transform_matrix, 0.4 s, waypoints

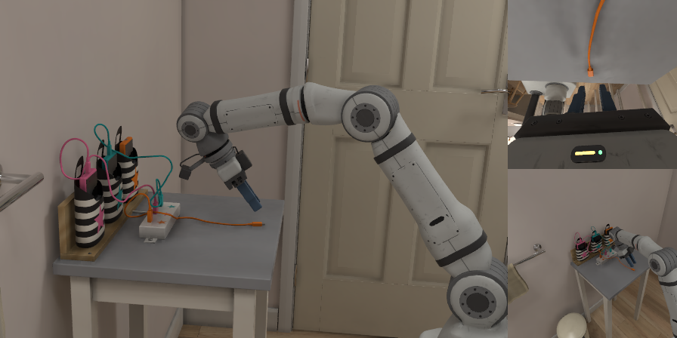R 553 -59 905, -51 -27 -81, 47 -88 0, 27. Base. Camera 48 1290 1409, 34 -90 -28, -93 -36 3
matrix: 0.719 0.467 -0.514 0.553 0.381 -0.884 -0.271 -0.059 -0.581 -0.001 -0.814 0.905; gripper: 0.027
base: 0.000 0.000 0.000

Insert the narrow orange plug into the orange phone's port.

matrix: 0.722 0.460 -0.517 0.552 0.374 -0.888 -0.267 -0.057 -0.582 -0.001 -0.813 0.866
